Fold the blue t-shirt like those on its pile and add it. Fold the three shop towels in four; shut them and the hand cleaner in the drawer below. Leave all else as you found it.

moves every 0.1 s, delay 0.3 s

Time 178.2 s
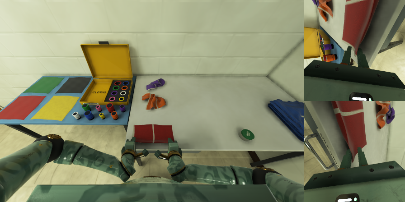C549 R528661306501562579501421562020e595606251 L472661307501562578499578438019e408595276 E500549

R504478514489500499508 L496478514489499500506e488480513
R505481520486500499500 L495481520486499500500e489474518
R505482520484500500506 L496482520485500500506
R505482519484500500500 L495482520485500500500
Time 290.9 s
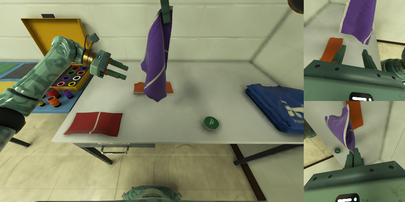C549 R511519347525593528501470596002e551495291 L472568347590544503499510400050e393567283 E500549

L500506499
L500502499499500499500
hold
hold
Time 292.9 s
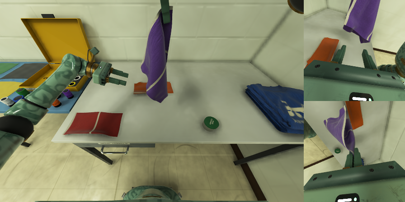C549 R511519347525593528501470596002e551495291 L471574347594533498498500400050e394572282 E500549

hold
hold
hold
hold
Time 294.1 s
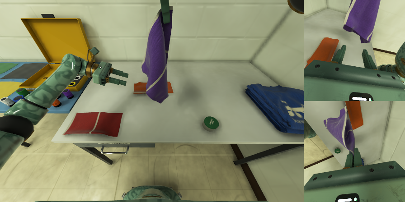C549 R511519347525593528501470596002e551495291 L471574347594533498498500400050e394572282 E500549

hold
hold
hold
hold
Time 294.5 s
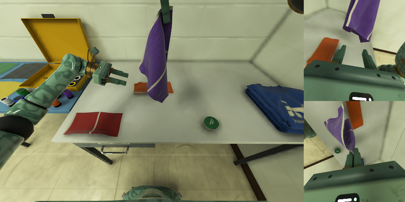C549 R511519347525593528501470596002e551495291 L471574347594533498498500400050e394572282 E500549

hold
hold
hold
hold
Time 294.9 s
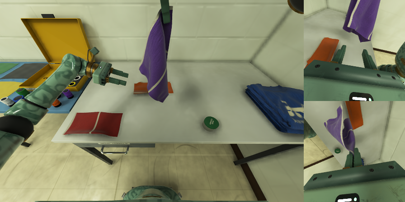C549 R511519347525593528501470596002e551495291 L471574347594533498498500400050e394572282 E500549

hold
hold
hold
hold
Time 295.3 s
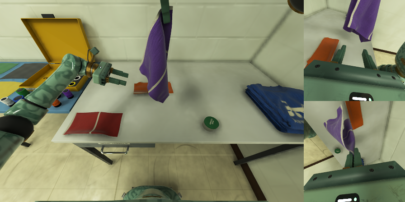C549 R511519347525593528501470596002e551495291 L471574347594533498498500400050e394572282 E500549

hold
L502496502500502499500
L505491504500506498500
L508486507499509497500
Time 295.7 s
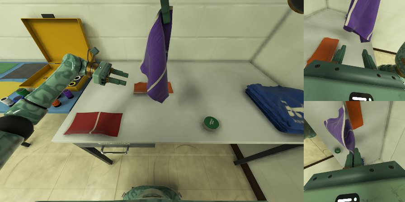C549 R511519347525593528501470596002e551495291 L471574347594533498498500400050e394572282 E500549

L510482509499511497500
L510481509499512496500e533486526
L510480509500513496500e539484526
L510481510500513496500e544480526
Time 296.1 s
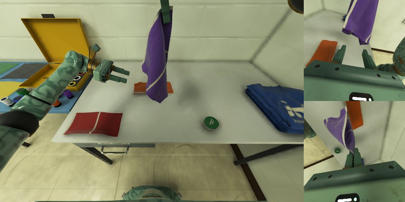C549 R511519347525593528501470595002e551495291 L473570350595530490489499401050e401568289 E500549

L511481509500512496500e549477525
L515489503499509497500e541485516
L519496497499505499500e528497508
R500499499 L520501494500502500500e515509500
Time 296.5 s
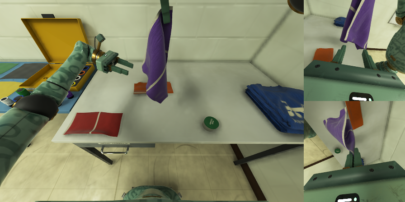C549 R511519347525593528501470596002e551495291 L477562354593524472471500404050e419560300 E500549

L520503493e509515497
L517504493
L513503495
L507501496
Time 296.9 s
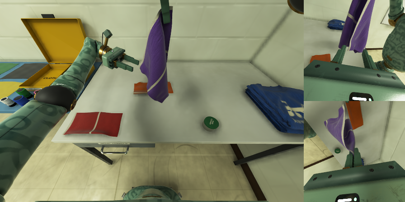C548 R511519347525593528501470596002e551495291 L485561353591522465464500407050e427562301 E500549

hold
hold
hold
hold
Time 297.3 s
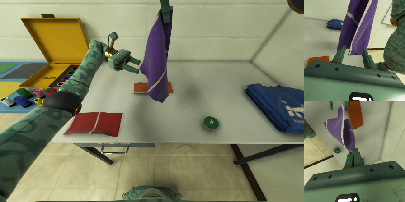C549 R511518347525593528501470596002e551495291 L489562351591522465465500406050e428565300 E500549

hold
hold
hold
hold
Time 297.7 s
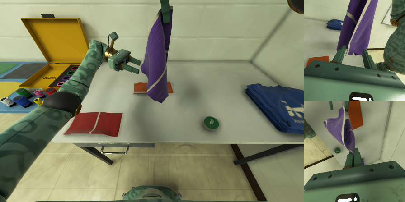C549 R511519347525593528501470596002e551495291 L489562351591522465465500406050e428565300 E500549

hold
L501500501
L501502503
L502503504
L502503505
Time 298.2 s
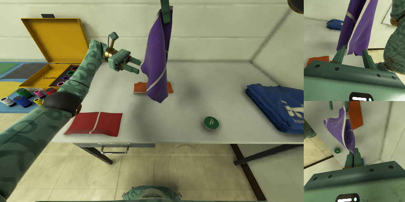C549 R511519347525593528501470596002e551495291 L489562351591522466465500406050e429564300 E500549

L503502504
L502502503
hold
hold
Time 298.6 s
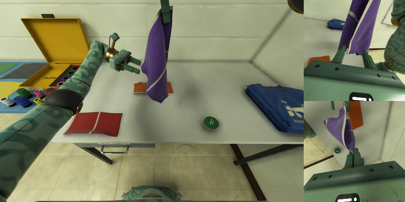C549 R511519347525593528501470595002e551495291 L490564353591522465464500407050e431562301 E500549

hold
hold
hold
hold
